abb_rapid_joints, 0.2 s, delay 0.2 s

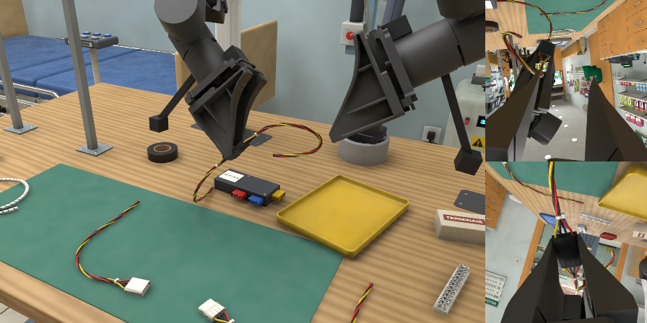R joints 27 -5 118 28 53 -68, 369 -63 132, 17 77 -62, -90 -13 -41, 23. L joints 24 -20 123 25 55 -43, 344 93 190, 36 -79 -50, 93 24 28, 50. Camera 805 279 393, -72 -53 -45, -59 81 0
T_ROB_R: MoveAbsJ [27.2,-4.6,117.8,27.7,53.0,-67.8], vmax, fine, tool0;
T_ROB_R: g_MoveTo 22.8;
T_ROB_L: MoveAbsJ [23.9,-20.2,122.7,25.1,54.6,-43.2], vmax, fine, tool0;
T_ROB_L: g_MoveTo 50.0;

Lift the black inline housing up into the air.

T_ROB_R: MoveAbsJ [22.2,-4.4,130.3,-7.8,34.4,-80.0], vmax, fine, tool0;
T_ROB_R: g_MoveTo 12.8;
T_ROB_L: MoveAbsJ [18.6,-21.1,142.0,-12.4,41.6,-69.9], vmax, fine, tool0;
